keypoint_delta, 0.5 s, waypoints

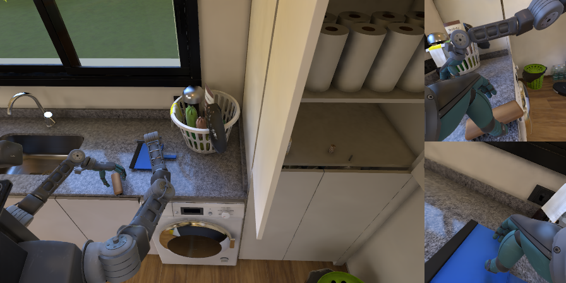R -374 1068 1030, -23 97 3, 3 -3 100, 51, tips 15 14 124, 21 80 126, 4 80 125, -12 81 122. L -514 1052 784, 29 92 -26, -91 18 -39, 71, tips 15 -4 124, 21 -90 125, 4 -90 125, -12 -91 122. Base. Camera 1112, -1 70 71, 100 1 0

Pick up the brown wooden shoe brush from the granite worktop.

R560498473497500507501500498t500500500i500500500m500500500r500500500 L501502500496501498504500502t500500500i500500500r500499500 B500500500
